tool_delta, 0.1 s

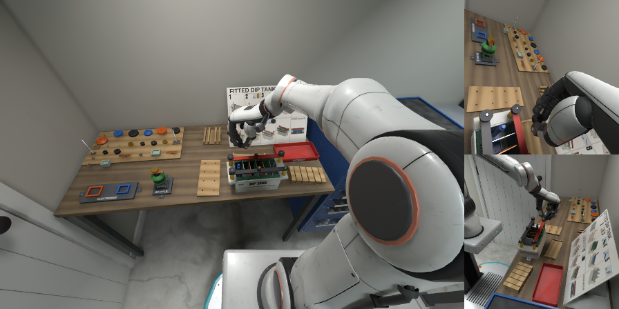R 37 518 523, -1 100 1, -78 -1 63, 14, tips 21 48 176, 34 85 178, 8 81 178, -14 59 80, -31 59 73. Base. Camera 710, 0 75 66, 100 0 0

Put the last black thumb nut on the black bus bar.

R477439497502501483486t503524492i497487496m499490495r500500500l500500500 B500500500
